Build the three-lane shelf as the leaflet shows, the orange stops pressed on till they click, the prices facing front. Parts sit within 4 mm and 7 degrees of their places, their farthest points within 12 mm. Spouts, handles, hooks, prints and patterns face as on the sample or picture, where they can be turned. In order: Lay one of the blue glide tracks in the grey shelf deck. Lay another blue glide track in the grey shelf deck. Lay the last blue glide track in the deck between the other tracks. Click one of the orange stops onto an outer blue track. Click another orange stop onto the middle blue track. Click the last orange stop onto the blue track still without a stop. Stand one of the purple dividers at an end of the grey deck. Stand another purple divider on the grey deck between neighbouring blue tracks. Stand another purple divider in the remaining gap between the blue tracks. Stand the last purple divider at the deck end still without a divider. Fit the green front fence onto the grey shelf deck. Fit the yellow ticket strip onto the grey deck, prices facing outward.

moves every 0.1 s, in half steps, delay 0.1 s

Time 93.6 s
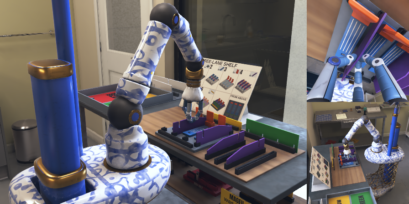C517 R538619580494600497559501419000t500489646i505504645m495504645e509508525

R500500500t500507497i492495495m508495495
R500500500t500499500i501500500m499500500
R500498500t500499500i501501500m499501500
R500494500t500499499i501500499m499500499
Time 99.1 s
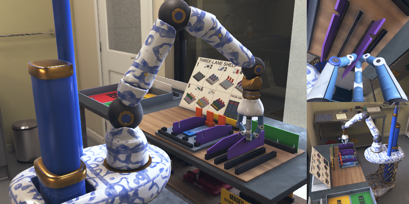C517 R581610516502600500565499424000t500490646i506505644m495504645e511504499

R480464527502452484500
R478470531499446480500
R475474534499444478500
R473476534499440478500
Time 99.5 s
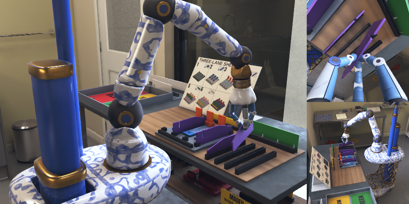C517 R577603522515599504587488453000t500490646i506505644m495504645e499499498

R475478534497438480500
R475478536492438485500
R473478540490434487500
R471480540488430490500
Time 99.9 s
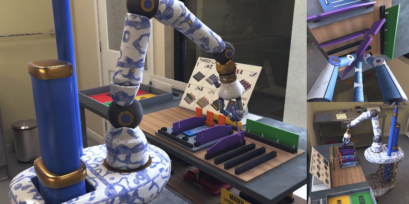C517 R572598529525596509597476492000t500490646i506505644m495504645e491497498

R471482540485430492500
R470484543483428492500
R472486544485428492500
R472490542485428492500
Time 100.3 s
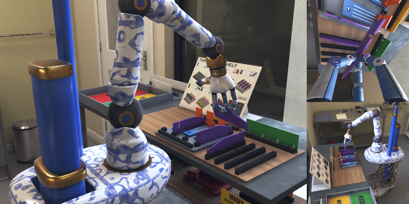C517 R565594540526596513581471551000t500490646i506505644m495504645e485496498

R472494542485428492500
R470496543485428492500
R472498542485428494500
R473500540485430496500
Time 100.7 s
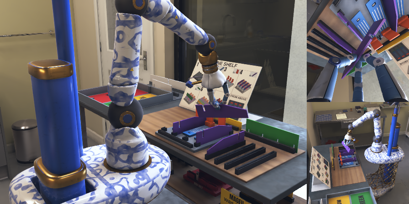C517 R558593549524596515540476589000t500490646i506505644m495504645e484496499

R475504540484434500500
R477506538482438505500
R477506536481440509500
R477506536479440511500
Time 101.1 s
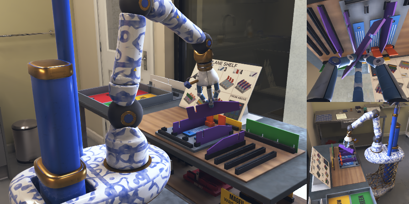C517 R554593557517598513497487599000t500490646i506505644m495504645e488497501

R479508535481442511500
R481516533483446510500e553516519
R484524529487452510500
R489536520493468509500
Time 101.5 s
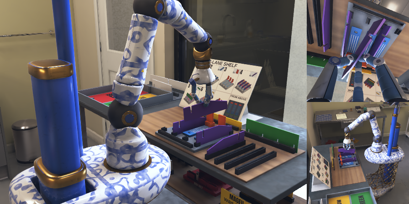C517 R548596565503600502452499587000t500490646i506505644m495504645e501500506

R492550513495480507500
R497556505
R500552500500498500500
R498538500
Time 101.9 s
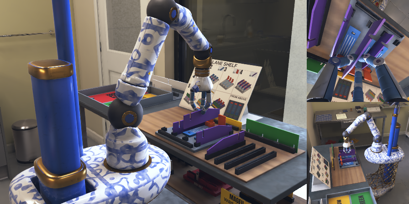C517 R547607567499600499440500580000t500490646i506505644m495504645e508504510

R498522500
R500510498
hold
R502500500
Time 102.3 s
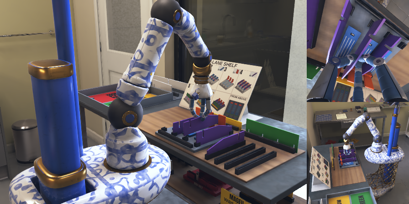C517 R546612567499600499440500580000t500490646i506505644m495504645e510505511

hold
hold
hold
R500502500496500501500
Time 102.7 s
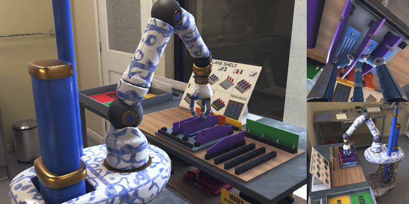C517 R547612567499600500440500580000t500490646i506505644m495504645e510505511

R502506502492500503500
R502508502494500503500
R502512502496500503500
R500514500
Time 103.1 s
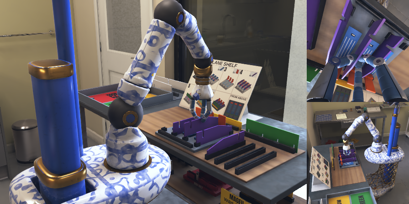C517 R547614567497600495440502580000t500490646i506505644m495504645e513506513

R500516500
R500518500
R500520500
R502520502t500524485
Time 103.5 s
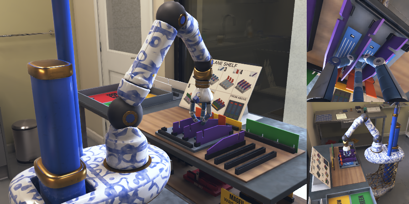C517 R547617567497600495440502580000t500490646i506505644m496505645e514507514

R502516500
R500510500
R500510500
hold
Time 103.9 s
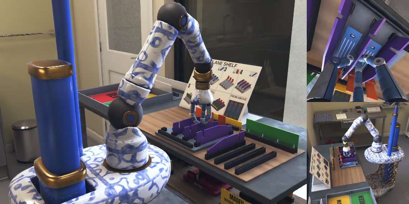C517 R547618568497600495440502580000t500490646i506505644m495505645e515508514

hold
R500506500t500513493i486491490m515490489
R500500500t500501500i499500500m501500500
Rt500499500i501500500m499500500
R500500500t500499500i501500500m499500500
R500494500t500499499i501500499m499500499
R500486498t500498499i502501499m498501499
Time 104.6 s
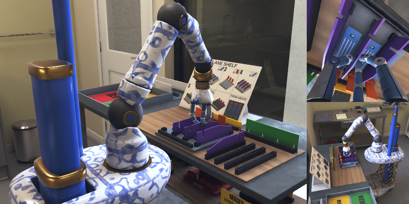C517 R547618568497600495440502580005t500487647i508506645m493506646e514508514

R502468498t500493499i506503500m492504500
R503454495t500492500i507503501m490504500
R510450484502500498500t500495501i507503502m492503501
R518456469505500495500t500500501
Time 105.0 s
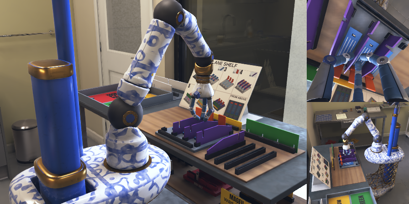C517 R548609566498600496440502580020t500479646i514509645m485510646e510505511

R529470447505500495500
R541488432505500493500t500501500
R549504422505500495500
R551512418
